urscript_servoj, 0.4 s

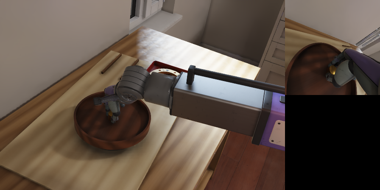R joints 9 85 162 -31 -62 57, 759 -183 847, 0 -1 -100, 55 -83 1, 19, tips 17 30 122, 24 62 122, 6 66 123, -8 29 64, -17 31 57. Torso joints 601. Base. Camera 572 487 1484, 12 -77 -62, -97 -23 10
servoj([0.1531, 1.4878, 0.162, -0.5346, -1.0762, 0.9912])
rq_move(203)
set_thumb([0.017, 0.030, 0.122])
set_index([0.024, 0.062, 0.122])
set_middle([0.006, 0.066, 0.123])
set_ring([-0.008, 0.029, 0.064])
set_little([-0.017, 0.031, 0.057])
set_torso([0.601])
set_base([0.000, 0.000, 0.0000])

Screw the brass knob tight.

servoj([0.1684, 1.4919, 0.156, -0.4832, -1.0383, 0.8880])
rq_move(200)
set_thumb([0.017, 0.029, 0.122])
set_index([0.025, 0.062, 0.122])
set_middle([0.006, 0.067, 0.123])
set_ring([-0.009, 0.029, 0.064])
set_little([-0.018, 0.031, 0.057])
